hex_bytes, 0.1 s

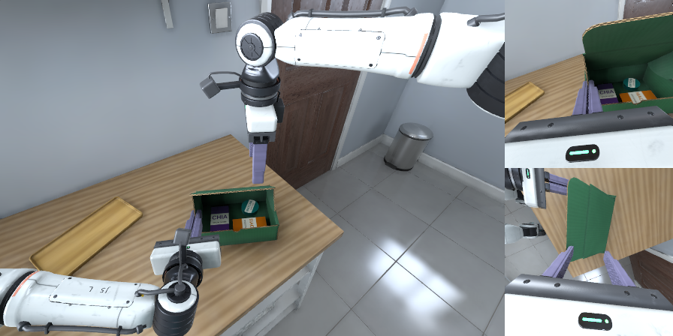R 9 333 388, -2 100 8, -8 -8 99, 75. L -146 479 352, -11 36 93, 99 -1 12, 2. Base. Camera 1361, 0 66 75, 100 0 0

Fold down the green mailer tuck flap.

82180680A8098017F769C800800800800800800FEB800800800
